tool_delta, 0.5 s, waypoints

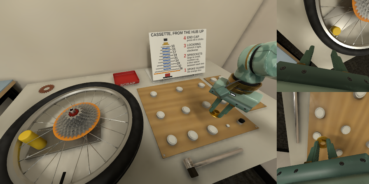R 298 319 233, 0 100 1, -60 -1 80, 21. L -455 235 142, -1 100 0, 80 1 -59, 50. Base. Head -14 43. Camera 442, 0 68 73, 100 0 0

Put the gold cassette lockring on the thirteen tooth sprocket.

R648604463500501429492 L500500500500500500500
